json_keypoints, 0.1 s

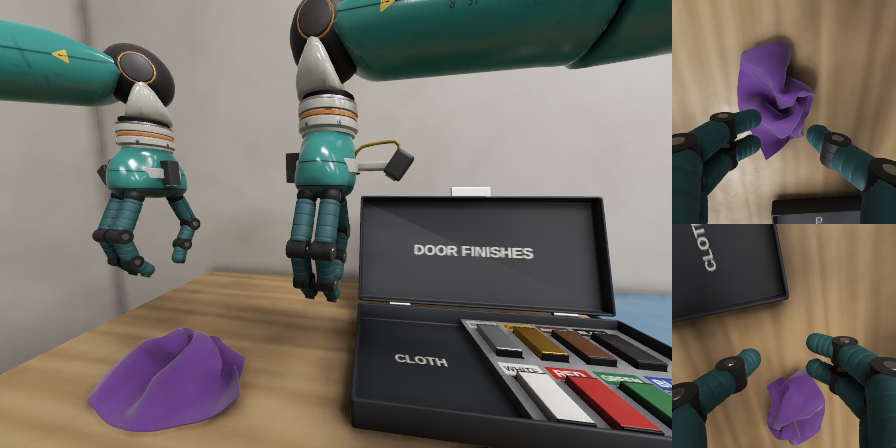R 434 54 176, 0 0 -100, -99 15 0, 36, tips 0 -27 146, 12 26 146, -12 25 146. L 470 301 175, 0 0 -100, 99 -13 0, 36, tips 0 27 146, 12 -26 146, -12 -26 146. Base. Camera 199 14 266, 98 14 -14, 14 -99 0
{"right": {"points": [434.0, 53.9, 296.0, 461.1, 49.5, 175.9, 406.1, 57.6, 176.0], "thumb": [0.0, -27.3, 145.6], "index": [11.5, 25.5, 146.4], "middle": [-11.5, 25.3, 146.4]}, "left": {"points": [469.1, 301.8, 294.8, 497.2, 297.7, 174.9, 442.0, 305.1, 174.7], "thumb": [0.0, 26.8, 145.6], "index": [11.5, -25.7, 146.4], "middle": [-11.5, -26.3, 146.4]}, "base": [0.0, 0.0, 0.000]}

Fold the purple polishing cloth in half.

{"right": {"points": [434.5, 52.4, 296.0, 462.0, 48.2, 175.9, 406.5, 56.5, 176.0], "thumb": [0.0, -27.6, 145.6], "index": [11.5, 25.9, 146.4], "middle": [-11.5, 25.7, 146.5]}, "left": {"points": [470.0, 300.3, 295.3, 498.1, 296.4, 175.4, 442.6, 303.9, 175.3], "index": [11.5, -25.3, 146.4], "middle": [-11.5, -26.5, 146.5]}, "base": [-9.0, 20.2, 0.082]}
